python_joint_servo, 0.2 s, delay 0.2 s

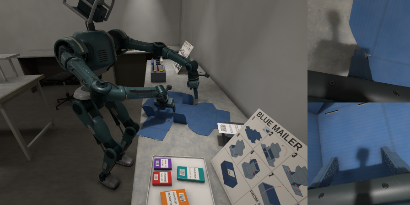R joints 66 25 -87 75 98 -53 -52, 503 -1 18, -2 58 -81, 100 4 0, 90. L joints 80 14 -97 43 84 -66 34, 659 159 54, 22 0 -98, 4 -100 1, 0. Torso joints 401. Base. Camera 794 -856 551, -36 81 -47, 92 39 -4
right.servo_j([1.147, 0.431, -1.518, 1.313, 1.719, -0.917, -0.915])
right.gripper.move(0.090)
left.servo_j([1.404, 0.244, -1.691, 0.747, 1.461, -1.157, 0.593])
left.gripper.move(0.000)
torso.move(0.401)
base.move(0.000, 0.000, 0.000)

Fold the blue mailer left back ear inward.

right.servo_j([1.136, 0.417, -1.524, 1.291, 1.716, -0.914, -0.927])
left.servo_j([1.423, 0.253, -1.719, 0.845, 1.433, -1.165, 0.691])
torso.move(0.400)
base.move(0.000, 0.000, -0.001)
